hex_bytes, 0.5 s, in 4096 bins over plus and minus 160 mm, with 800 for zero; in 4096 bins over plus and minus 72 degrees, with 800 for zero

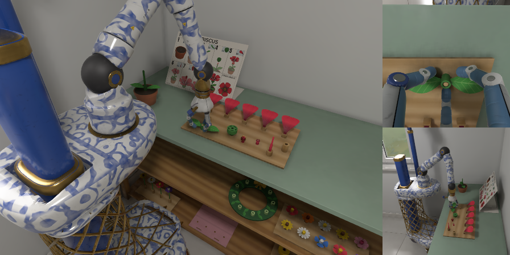R 47 633 836, 0 100 0, -47 0 88, 40, tips 0 -28 146, 24 14 146, -24 14 147. Camera 669, 0 61 79, 100 0 0

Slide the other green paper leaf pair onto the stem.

80380380C800800800C8C8008437FE7CB7E27FF83D7DC7FF
